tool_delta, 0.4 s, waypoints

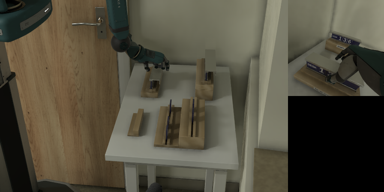R 42 808 1537, 15 88 45, 99 -9 -14, 44, tips 15 6 124, 15 87 126, 7 43 69. Camera 884, -1 52 85, 100 2 0

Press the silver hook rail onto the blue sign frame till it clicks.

R503500494500500500505t500496500i500505500m500500505
